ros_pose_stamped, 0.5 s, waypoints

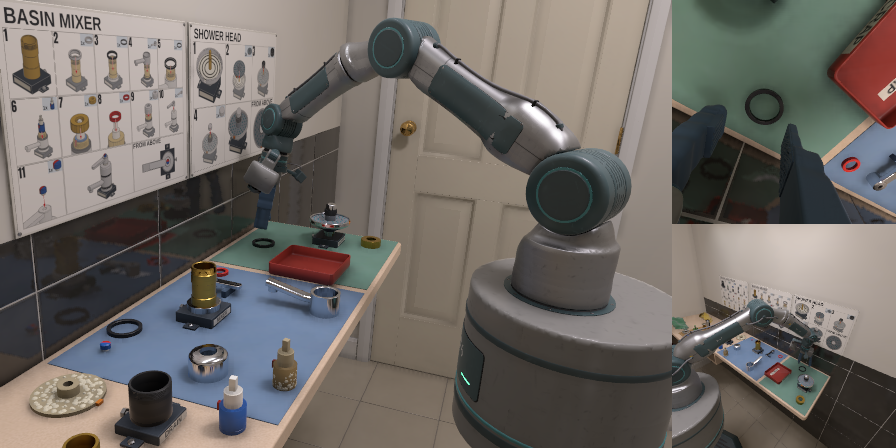R 591 -426 64, 15 13 -98, -9 99 11, 65. Base. Camera 396 845 472, 1 -95 -30, -100 -3 7
pose: {position: {x: 0.5911, y: -0.4263, z: 0.0637}, orientation: {x: -0.039, y: 0.994, z: 0.061, w: 0.077}}
gripper: {position: 0.0648}
base: {forward: 0.0000, left: 0.0000, turn_left: 0.000}

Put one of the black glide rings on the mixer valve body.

pose: {position: {x: 0.5920, y: -0.4226, z: 0.0167}, orientation: {x: -0.035, y: 0.994, z: 0.061, w: 0.080}}
base: {forward: 0.0001, left: 0.0000, turn_left: 0.000}
